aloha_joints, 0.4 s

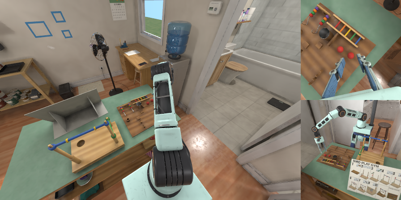R joints 27 66 -19 59 41 65 -114, 604 -305 86, 17 28 -94, 84 -54 0, 47. Torso joints 411. Base. Camera -9 94 750, 61 -36 -70, -50 -87 0
[0.469, 1.143, -0.334, 1.028, 0.717, 1.135, -1.981, 0.34, 0.411, 0.000, 0.000, 0.000]

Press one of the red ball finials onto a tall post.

[0.461, 1.188, -0.314, 1.030, 0.725, 1.082, -1.986, 0.34, 0.411, 0.000, 0.000, 0.000]
